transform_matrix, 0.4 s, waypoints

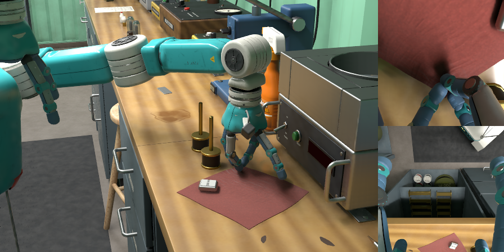R 455 -65 1086, 0 0 -100, 0 100 0, 126, tips 0 -73 123, 72 0 123, 0 72 123, -72 0 123. L 658 279 896, -1 1 -100, -26 -97 0, 0, tips 0 8 124, 94 0 110, 0 0 117, -20 0 123. Camera 1034 -528 1345, -48 79 -38, 85 52 -1
right matrix: -1.000 -0.001 0.000 0.455 -0.001 1.000 0.001 -0.065 0.000 0.001 -1.000 1.086; gripper: 0.126; thumb: 0.000 -0.073 0.123; index: 0.072 0.000 0.123; middle: 0.000 0.072 0.123; ring: -0.072 0.000 0.123
left matrix: 0.965 -0.261 -0.007 0.658 -0.261 -0.965 0.007 0.279 -0.008 -0.005 -1.000 0.896; gripper: 0.000; thumb: 0.000 0.008 0.124; index: 0.094 0.000 0.110; middle: 0.000 0.000 0.117; ring: -0.020 0.000 0.123

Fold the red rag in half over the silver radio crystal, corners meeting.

right matrix: -1.000 -0.001 0.000 0.456 -0.001 1.000 0.001 -0.065 0.000 0.001 -1.000 1.086
left matrix: 0.990 -0.141 -0.001 0.659 -0.141 -0.990 0.001 0.281 -0.001 0.000 -1.000 0.900; thumb: 0.000 0.004 0.122; index: 0.098 0.000 0.107; middle: 0.000 0.002 0.116
